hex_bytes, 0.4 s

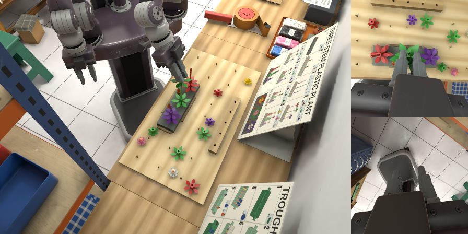R -317 738 588, 4 99 -14, -97 0 -26, 32. L 11 679 546, 40 88 -26, -55 0 -84, 12. Camera 873, -1 87 50, 100 1 0

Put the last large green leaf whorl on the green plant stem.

8017FF800800800800AA2671808AF5800800800FFF
